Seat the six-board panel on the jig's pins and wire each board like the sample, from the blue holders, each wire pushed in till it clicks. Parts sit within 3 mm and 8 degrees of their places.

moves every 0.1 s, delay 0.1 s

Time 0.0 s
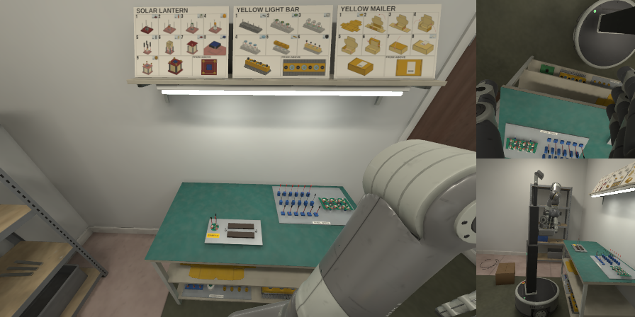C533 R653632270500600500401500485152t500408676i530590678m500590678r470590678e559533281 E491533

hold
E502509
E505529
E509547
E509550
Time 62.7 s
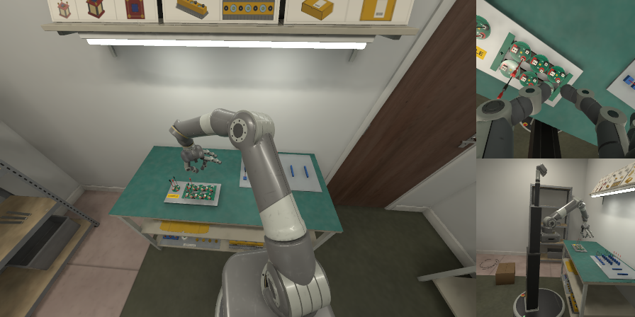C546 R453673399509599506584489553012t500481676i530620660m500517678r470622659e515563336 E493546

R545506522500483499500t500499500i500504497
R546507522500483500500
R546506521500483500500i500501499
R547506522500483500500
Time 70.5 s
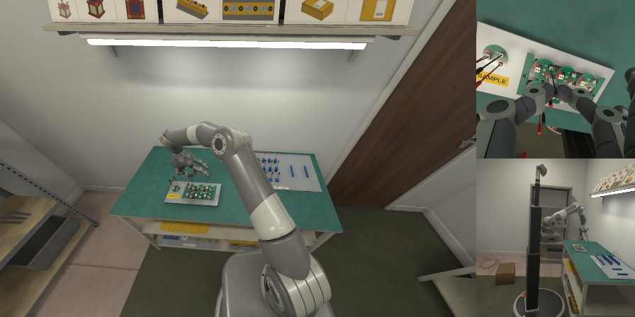C546 R433686396510599502597489521000t500487675i530599675m500510677r470599675e498578339 E493546

R501506500t500521489i500498501r500499500
R501507500i500496501r500499500
R501508500i500496502r500497501
hold
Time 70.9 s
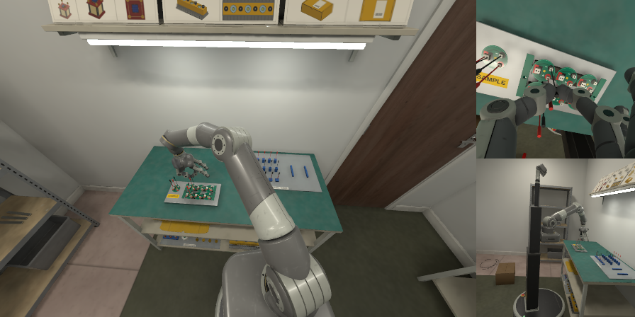C546 R432687396510599503597490521000t500488674i530596675m500510677r470599675e497578340 E493546

Rr500496501
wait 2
R500503499t500510496m500482492r500501500
R501501499t500499500m500499500
R501499500t500499500m500501500
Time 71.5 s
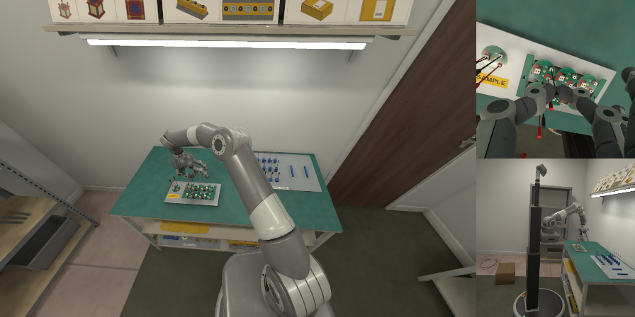C546 R432687396510599503597490521000t500488675i530595676m500511677r470595676e497578339 E493546

R500498500t500498500m500502500
R500496500t500497500m500503500
R500493500
R501488500
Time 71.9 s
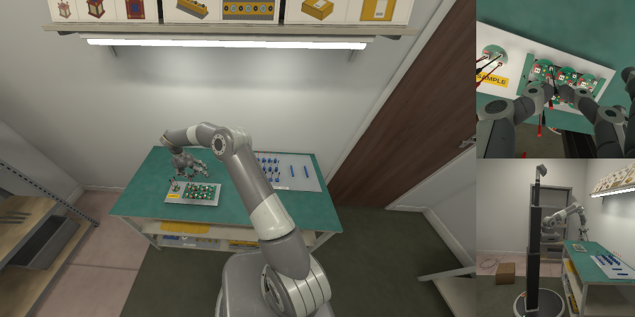C546 R433685396510599502597489521006t500485675i530595676m500514678r470596676e498577339 E493546

R501484500t500498500i500512493m500502500r500512494
R503476502500497500500t500498500i500518490m500502500r500519489
R509471505500494500500t500497501i500520488m500502500r500519488
R524478513500492500500i500518488r500516489e519487501
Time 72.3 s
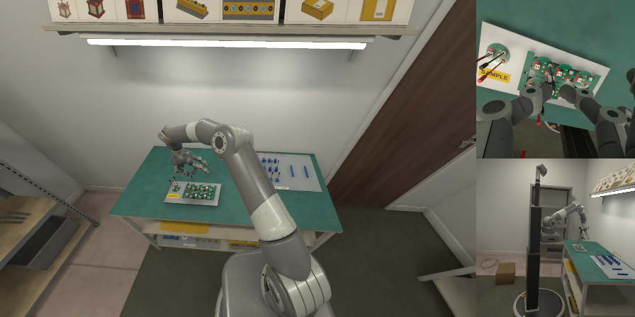C546 R434677396510599503596489524010t500483675i530608669m500516678r470609669e500571337 E493546

R539489521500490499500i500512490r500512491e527490506
R547499526500490499500i500508493
R547503526499490500500r500503497
R546506525499489500500i500503497r500502498
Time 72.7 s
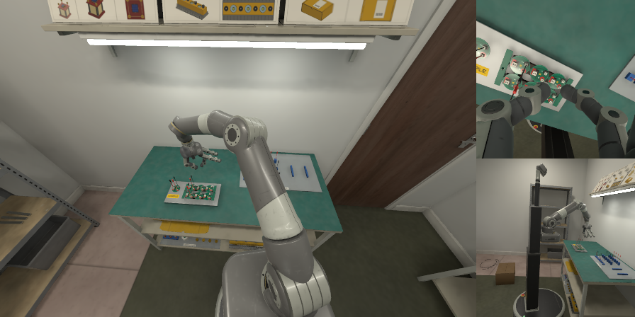C546 R451673405510599505592489538012t500481676i530620661m500517678r470622659e512568339 E493546

R547506526500489500500i500503497r500503497
R548506525500490500500i500503497r500504496e529501507
R547505526500490500500i500503497e529503507
R547505526500490500500i500503497e527505507
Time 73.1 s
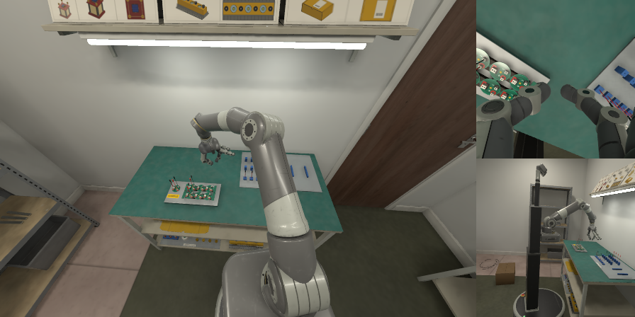C546 R472675416509599506584489553013t500481676i530618663m500517678r470622660e525568342 E493546

R547506526501490500500i500503497r500503497e526505506
R547506526501490500500e525507506
R547505526500490499500i500505496e524509506
R547505526500490499500r500503497
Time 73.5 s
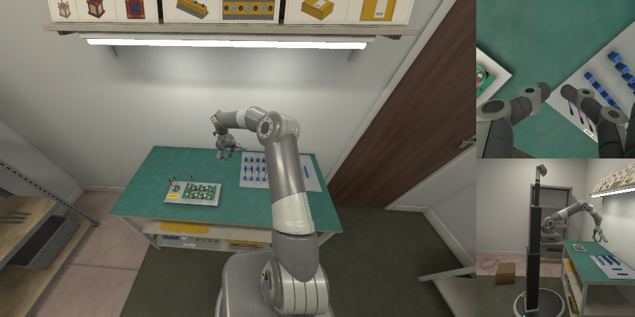C546 R493678428508599508574489566013t500481676i530616665m500517678r470621660e536571345 E493546

R547506525500490500500i500505496
R547506525501490500500i500505496
R548506526501489500500i500504496r500503497
R547506527500489500500
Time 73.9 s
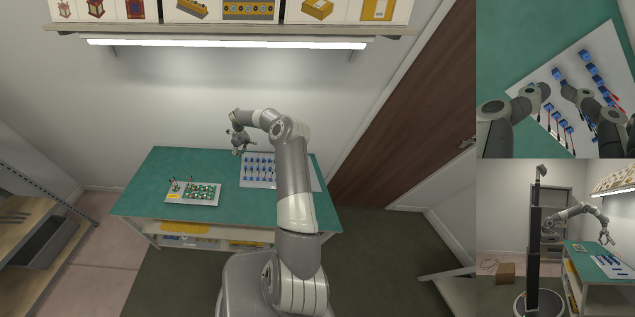C546 R514680439507599509563489577013t500481676i530621660m500517678r470620661e546577348 E493546

R547506526500490500500i500504496r500503497
R544506524501490500500i500503497r500503497e518522507
R541505522501490499500r500503497e516523507
R530505516501492499500r500503497e509517505
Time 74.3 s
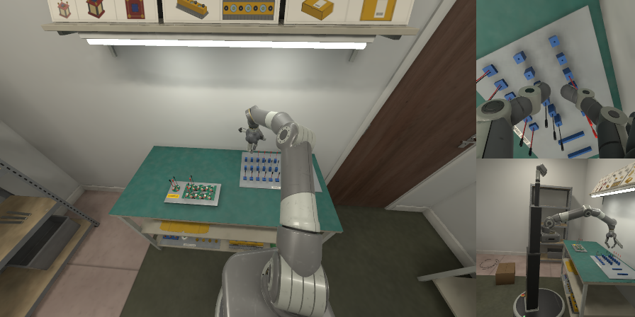C546 R532683449505599510551489586013t500481676i530621661m500517678r470618663e552585350 E493546

R517505511501494500500i500503497
R507503504500496500500r500505496
Ri500503497
R500500500i500503497r500505496
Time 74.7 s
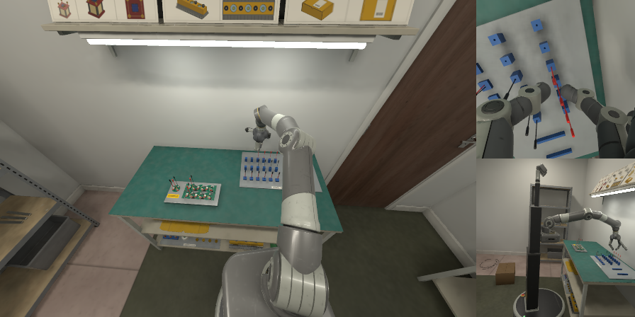C546 R541685454504599510542489590013t500481676i530619662m500517678r470616664e554591352 E493546

Ri500503497r500505496
Ri500503497r500504496
R500503500
R500507500i500505496r500504496
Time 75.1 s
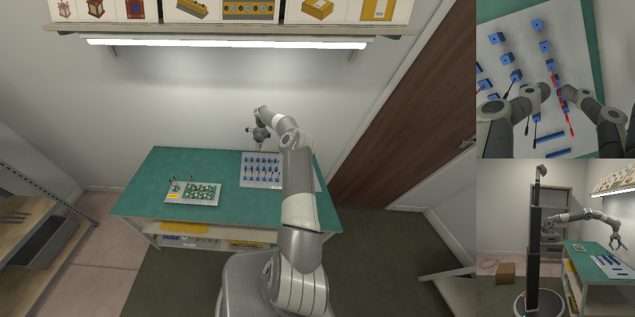C546 R541685454505599510542489590013t500481676i530616664m500517678r470622660e554591352 E493546

R500512500
R500515501501499499500
R500514501i500505496
R500510500500500500500t500504500i500505495m500496500r500504497
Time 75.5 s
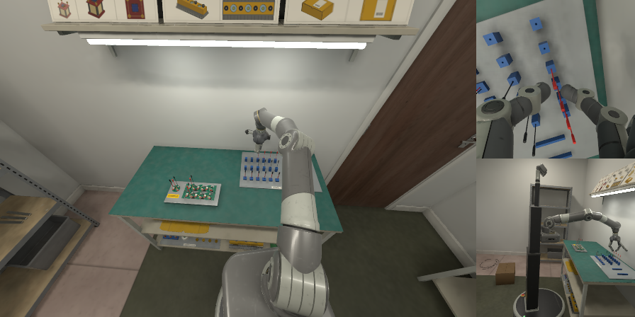C546 R541690454505599511541488590013t500481676i530620662m500517678r470621660e554594353 E493546

R500506500500501500500t500505500
R501502501500502500500t500505500m500496500
R501500501t500505500m500495500
Rt500505500m500495500
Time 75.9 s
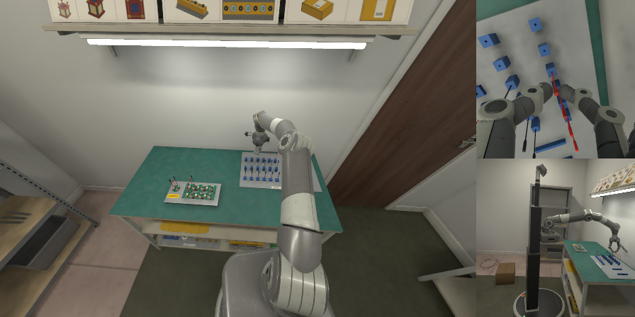C546 R541692454505599511542487590005t500485676i530621660m500513678r470624657e554594353 E493546

Rt500501500m500499500
Rt500504498i500501499m500493497r500497502
Rt500508496i500495504m500486493r500493506
R501500500t500511495i500493506m500483492r500493506
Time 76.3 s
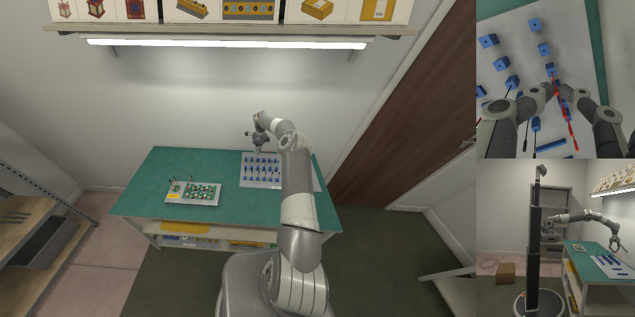C546 R541692454505599511542487590002t500487676i530620660m500512678r470623658e554594353 E493546

R501496500t500508496i500492506m500486494r500492506
R500492500t500506498i500492506m500491497r500492506
R499488500t500504498i500492505m500492497r500492506
R499487499i500492505r500492505
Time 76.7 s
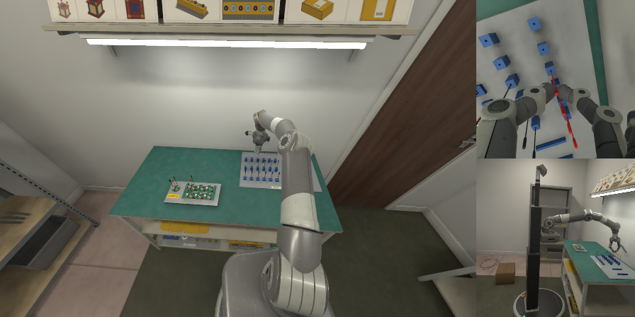C546 R541690454505599511543488590001t500487676i530611667m500512678r470613666e554593353 E493546

R500485499i500492505r500492505
R500483499500501500500i500492505r500492504
R496481497500504500500i500493504r500492504
R490480492499506500500
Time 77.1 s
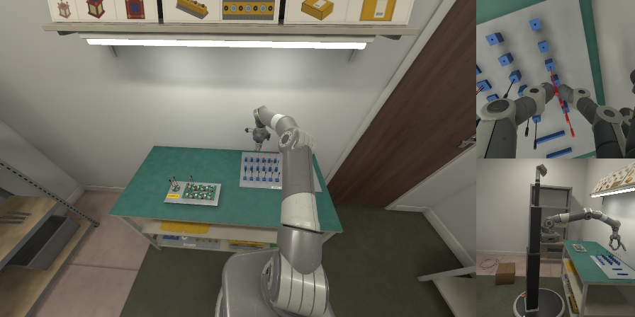C546 R541684454506599511543488589001t500487675i530603673m500512678r470605671e554590352 E493546

R477484481499508500500t500506498r500495503e498476490
R465491470500510500500t500507498i500498501m500489496r500496502e498470488
R460497465500510500500t500508497i500497501m500488495r500496502
R458499465499510500500t500509497m500486494
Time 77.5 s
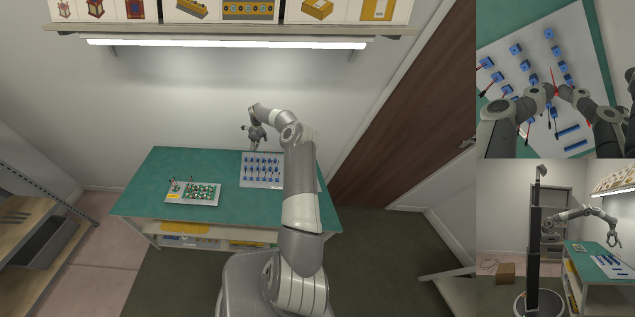C546 R529678444507599510555488582001t500487676i530598675m500512678r470597675e551576346 E493546

R458501465499511501500t500510496i500497501m500484493r500498501
R459501465500511501500t500511495m500483492
R459500464500510500500
R459500464499510500500e484485491
